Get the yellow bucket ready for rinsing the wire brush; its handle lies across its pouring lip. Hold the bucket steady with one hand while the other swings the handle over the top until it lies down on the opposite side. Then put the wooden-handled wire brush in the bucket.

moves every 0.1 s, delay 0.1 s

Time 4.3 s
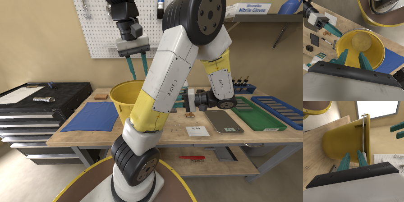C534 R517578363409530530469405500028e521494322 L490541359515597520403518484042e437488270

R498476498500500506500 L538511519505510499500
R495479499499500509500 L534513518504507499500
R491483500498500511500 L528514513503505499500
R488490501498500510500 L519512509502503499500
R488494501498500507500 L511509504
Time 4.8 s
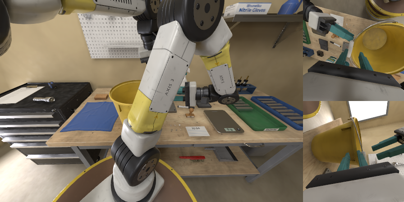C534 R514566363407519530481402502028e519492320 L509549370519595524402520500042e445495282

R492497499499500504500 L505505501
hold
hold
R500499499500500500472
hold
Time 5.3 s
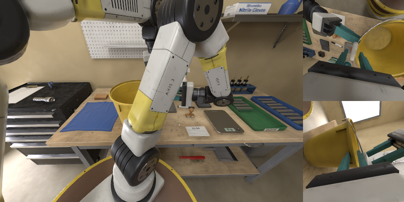C534 R511565363405513530487401504028e519493321 L512551371520595524402520501042e447496284

hold
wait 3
R500499498
hold
hold
L502506500
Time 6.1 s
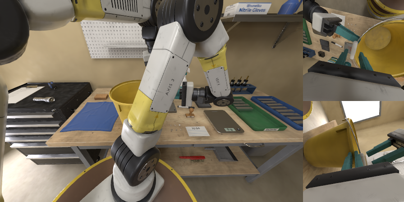C534 R511565364405513530487401504011e519493321 L512551371520595524402521501042e447496284

L503513502
L504516503
L504517503
L504515502
L502511501
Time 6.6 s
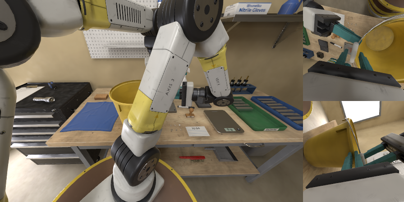C534 R511565364405513530487401504011e519493321 L514559373520595524402520501042e448497286

L501505500
hold
hold
L500499498500500500477
hold
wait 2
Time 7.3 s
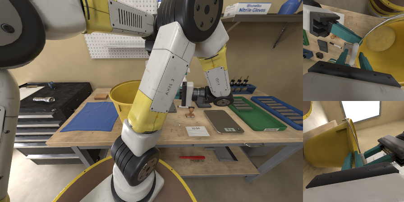C534 R511565364405513530487401504011e519493321 L514561374520595524402520501031e448498287

hold
hold
L499494498501500498500
L495484498501500496500
L488473498501500494500
L481466499501500492500
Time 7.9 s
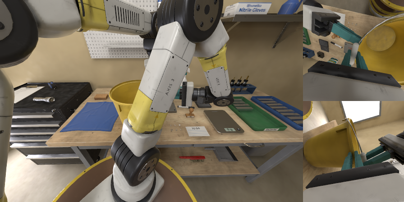C534 R511565363406513530487401504011e519492321 L513558374523594524403523501020e446497285

L475465499502499490500
L470468499502499490500
L466472499502499491500
L462478500502499491500
L460483500501499491500
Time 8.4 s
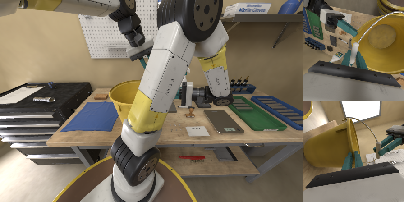C534 R511565364405513530487401504011e519492321 L500541374539588527409541501021e433491278

L457489500501499491500
L457496500501499491500
L456502500501499491500
L457507500501499490500
L458513500501499490500
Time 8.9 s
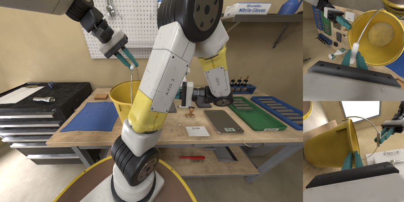C534 R511565364406513530488401505011e519493321 L477535375555578530418557501021e419489269

L462517500501499491540
L467520500501499492540
L472521499500499492540
L477521499500499492540e488504503
R500499498 L481521499501500492540
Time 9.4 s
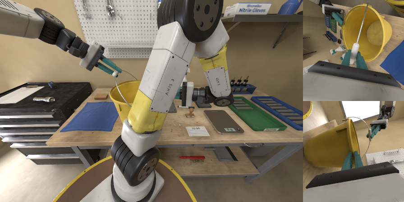C534 R511565364406514531487401505011e519492321 L458544375567566532430571501024e409490265

L483521498501500492500
L485522497500499491500
L488522497500499492500
L492520497500500494500
L495518497500500495500
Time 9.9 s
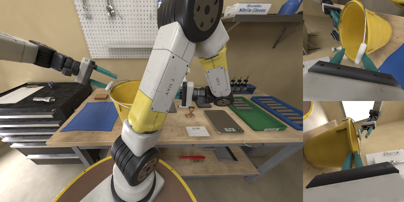C534 R511565364406513530487401504011e519493321 L449556375577555534442581500064e401493268

L497518497500500496500
L498516498500500497500
L498516498500500497500
L499515498500500497500
L500512498
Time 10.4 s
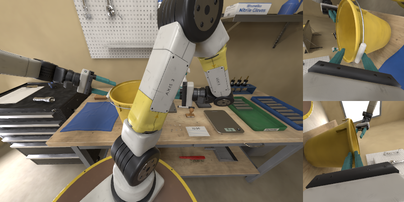C534 R511565364406513530487401504011e519493321 L447566375581548533449586500064e395497271

hold
hold
hold
R500499498500500500539 L491494495
L481489491
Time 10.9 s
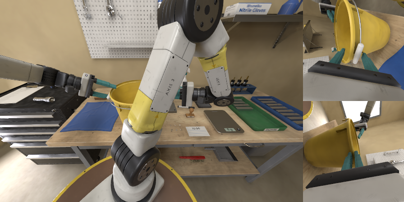C534 R511565364406513530487401504011e519493321 L447569374582547533450586500064e394498273

L470484485
L462481481500499500500
L457485476499496502500
R501499498 L456490473498494503500
R508498496 L455494472497492503500
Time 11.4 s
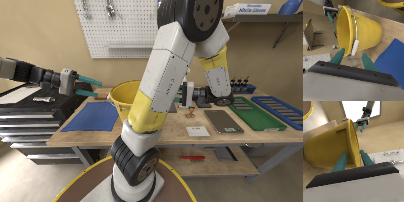C534 R511565364406514530487401504050e519493321 L430562367580549536449586498064e394495263

R517497494501501500500 L454497471496492504500
R527496492502504498500 L455497470496492504500
R531494494502506495485 L455497470497491504500
R522491507503509493500 L454498470497491504500
R510491523504511491500 L453498471497491504500
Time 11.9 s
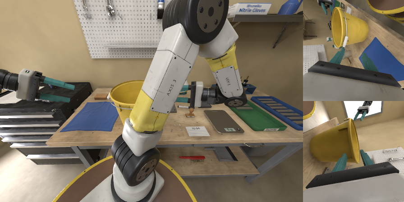C534 R522563361408516535484401503050e522494321 L404560351569556545444581484064e398490249

R501491534504512491500 L453498471496492504500
R497491538504513491500 L454497470496492504500
R495491539504514491500 L454497470497491504500
R495490538504513490500 L454497469497491505500
R495490538504513490500 L455498470496491505500
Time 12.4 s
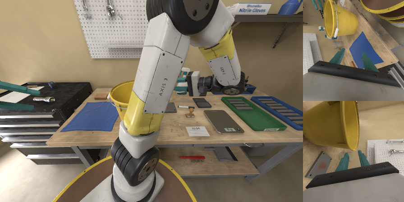C534 R524559380422528556467405502035e512488314 L378558336556564552442576470064e400489241

R496491538504513491500 L456498471496492504500
R497491535504512492500 L459498473497492503500
R497492529504510493500 L465498477498493503500
R498494520502508495500 L476498484498495503500
R500497512501505497500 L486499490
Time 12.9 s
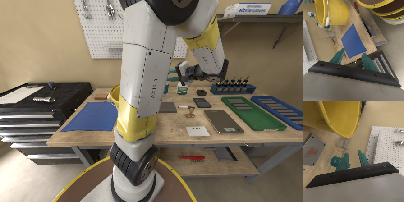C534 R521554400440535572453412504035e502485306 L355557321543571556443570456064e399489238

R500499506501502498500 L494499495500499501500
hold
hold
hold
hold
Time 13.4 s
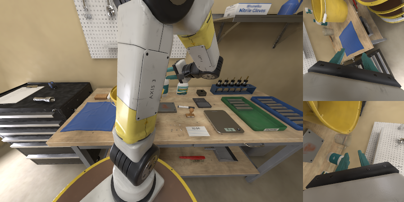C534 R521553403445536575450413505035e501484304 L351557319540572557443568454064e398489238

hold
L502500500
R501500499
L501499500
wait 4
R501499500500501501500
R502498501499501503500
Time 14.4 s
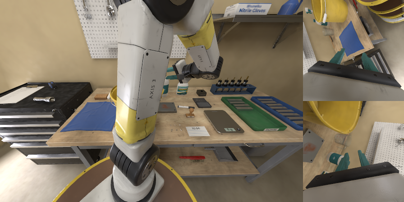C534 R521554403445536575450413505035e501484304 L351557319540572556443568454064e398489238

R503498502498500504500
R504499503497500504500
R505498505496500505500
R505498506495500506500
R505499507495500507500
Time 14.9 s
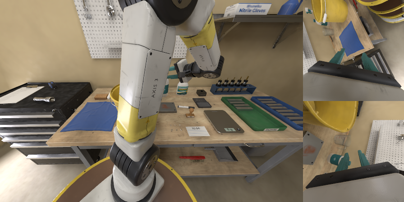C534 R523553405443535574457410510035e503485307 L351557319540572557443568454064e398489238

R505499508494501508500
R504500509493501508500
R503500510492500507500e506504516
R502502511490500507500e503505520
R500502513488500508500e501506523
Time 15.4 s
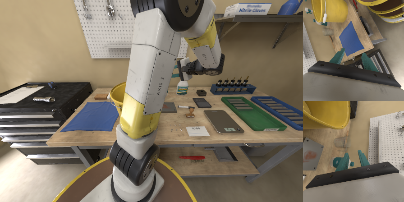C534 R525553410439536570469407521035e507487314 L351557319540572557443568454064e398489238

R499502514488500507500e499506523
R497502513488500505500e497506522
R494502513487500504500e493506522
R491500514487500504500e490506522
R488498514487500502500e486506522
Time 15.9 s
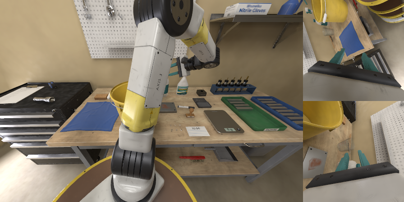C534 R524555418434545560480412544035e506490326 L351557319540572557443568454064e398489238

R486497513487501501500e482506521
R483495513487501500500e480506519
R481493512488501498500e478505517
R479491510489501497500e475505515
R476488509489501497500e474505512
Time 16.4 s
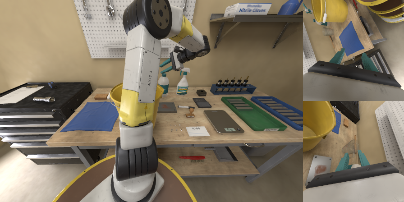C534 R515553426434558548481426565035e496494337 L351557319540572557443568454064e399489237

R474486508490501496500e473504510
R473485506491501495500e472504507
R473484504493501495500e473504505
R474483503494501495500e474503502
R474482501495501495500e475503501
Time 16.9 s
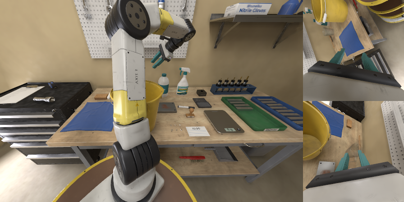C534 R501545431441572537477441578035e481496341 L351557319540572557443568454064e399489237

R475483500496502495500e476503499
R476484498496502496500e479502498
R479486497497501496500e483502498
R483488497498501497500e486502498
R486490497499501497500e488502498
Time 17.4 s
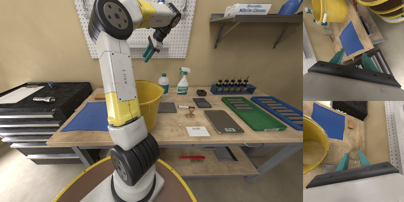C534 R487537431449580533475450583035e470497340 L351557319540572557443568454064e399489237

R490492498e491501499
R494495498500500499500
R498497498
hold
hold
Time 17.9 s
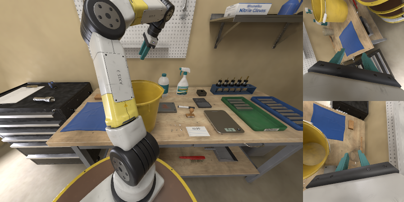C534 R482533431453582532474452584035e465497339 L351557319540572556443568454064e399489237

R500501500
R495506504502503499500
R489513508505506497500
R482520513507509494500
R477524517509512493500e450514487
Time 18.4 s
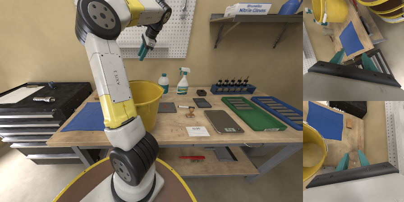C534 R480536433455582537476450583035e461497337 L351557319540572556443568454064e399489237

R475527520511513492500e443520487
R475528520512514491500e443525486
R476527519511514492500e445530487
R476527519511513492500e449534490
R477530520511513492500e451539492
